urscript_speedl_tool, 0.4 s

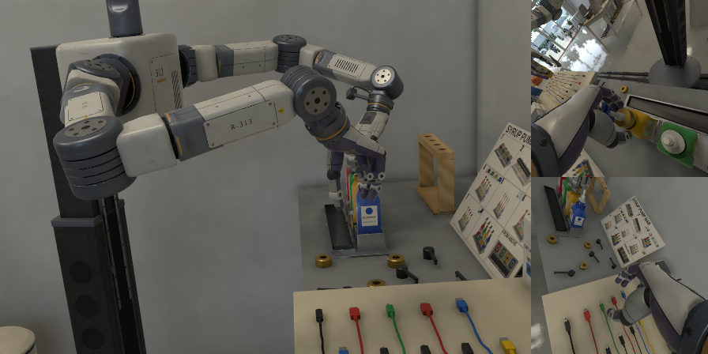R 124 317 1002, 0 100 1, 78 -1 63, 53, tips 15 13 124, 24 81 126, 7 81 125, -10 40 66, -21 39 59. L 215 398 1515, 1 100 0, 68 0 73, 50, tips 15 -14 124, 24 -79 125, 6 -79 125, -10 -40 65, -22 -39 59. Base. Camera 587, -2 26 97, 100 9 0

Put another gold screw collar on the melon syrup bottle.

speedl(in_tool([0.000, 0.000, 0.000, 0.00, 0.00, 0.00]), a=5) # right
rq_move(114) # right
set_thumb([0.000, 0.000, 0.000]) # right
set_index([0.000, 0.000, 0.000]) # right
set_middle([0.000, 0.000, 0.000]) # right
set_ring([0.000, 0.000, 0.000]) # right
set_little([0.000, 0.000, 0.000]) # right
speedl(in_tool([-0.002, 0.001, -0.144, 0.00, 0.00, 0.00]), a=5) # left
rq_move(122) # left
set_thumb([0.000, 0.000, 0.000]) # left
set_index([0.000, 0.000, 0.000]) # left
set_middle([0.000, 0.000, 0.000]) # left
set_ring([0.000, 0.000, 0.003]) # left
set_little([0.000, 0.000, 0.000]) # left
set_base([0.000, 0.000, 0.000])
